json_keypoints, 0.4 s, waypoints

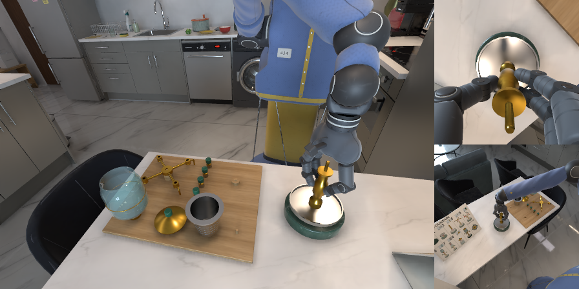R 806 170 914, 0 0 -100, -70 -72 0, 20, tips 0 -22 176, 15 21 178, -15 20 177. Base. Camera 1258 101 1343, -72 -36 -59, -40 92 -7
{"arm": {"points": [806.0, 170.2, 1034.3, 819.7, 184.8, 914.2, 791.7, 155.8, 914.3], "thumb": [0.0, -22.2, 175.9], "index": [15.2, 21.0, 177.6], "middle": [-15.2, 20.1, 177.3]}, "base": [0.0, 0.0, 0.000]}

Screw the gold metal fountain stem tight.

{"arm": {"points": [806.8, 168.3, 1035.0, 819.9, 166.9, 915.0, 794.2, 168.9, 915.0], "thumb": [0.0, 0.6, 165.6], "index": [15.2, 3.9, 170.4], "middle": [-15.2, 4.2, 171.0]}}
